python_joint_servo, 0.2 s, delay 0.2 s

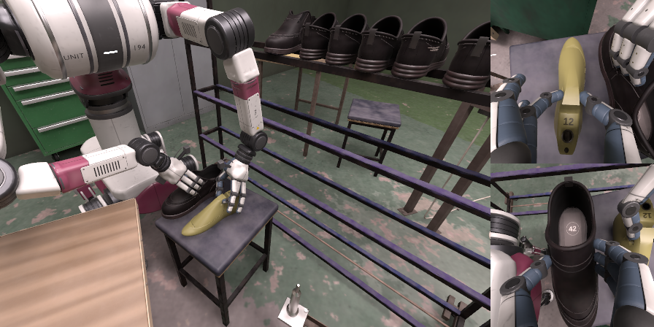R joints 72 22 79 110 39 47 -83, 383 96 557, -1 56 -83, 100 1 -1, 65, tips 0 -41 145, 23 40 146, 0 41 147, -23 43 147. L joints 118 -5 -11 94 -91 49 87, 513 138 541, -7 -60 -80, -99 13 -1, 21, tips 0 19 143, 23 -78 144, 0 -20 145, -23 -78 145. Torso joints 76. Camera 1006 -220 1120, -58 56 -59, 70 72 -1
right.servo_j([1.259, 0.391, 1.386, 1.917, 0.680, 0.828, -1.457])
right.gripper.move(0.065)
right.move_thumb(0.000, -0.041, 0.145)
right.move_index(0.023, 0.040, 0.146)
right.move_middle(0.000, 0.041, 0.147)
right.move_ring(-0.023, 0.043, 0.147)
left.servo_j([2.067, -0.092, -0.199, 1.644, -1.581, 0.851, 1.517])
left.gripper.move(0.021)
left.move_thumb(0.000, 0.019, 0.143)
left.move_index(0.023, -0.078, 0.144)
left.move_middle(0.000, -0.020, 0.145)
left.move_ring(-0.023, -0.078, 0.145)
torso.move(0.076)

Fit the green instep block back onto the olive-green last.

right.servo_j([1.264, 0.393, 1.388, 1.926, 0.677, 0.834, -1.454])
right.gripper.move(0.049)
right.move_thumb(0.000, 0.000, 0.132)
right.move_index(0.023, 0.015, 0.141)
right.move_middle(0.000, 0.017, 0.142)
right.move_ring(-0.023, 0.019, 0.143)
left.servo_j([2.085, -0.098, -0.200, 1.662, -1.578, 0.843, 1.515])
left.gripper.move(0.006)
left.move_thumb(0.000, -0.014, 0.125)
left.move_middle(0.000, 0.028, 0.112)
torso.move(0.075)
